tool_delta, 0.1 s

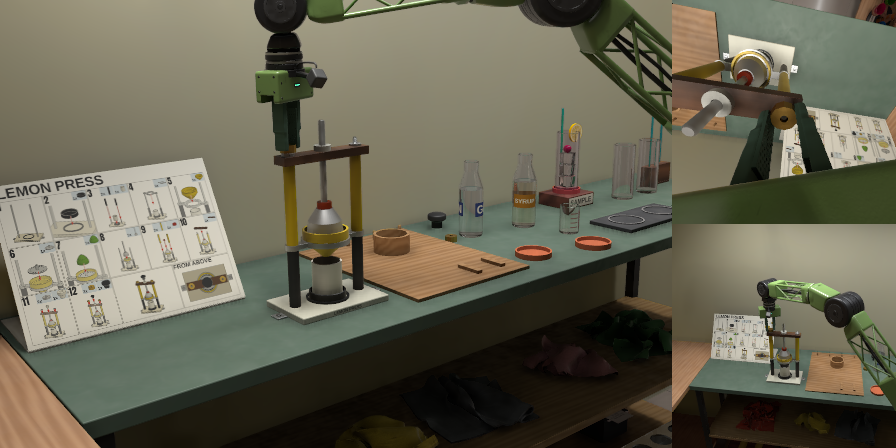R -91 233 1400, 0 100 0, -50 0 -87, 26. Base. Camera 536, -1 25 97, 100 3 0

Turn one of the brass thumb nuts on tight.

R500500500500500531491 B500500500
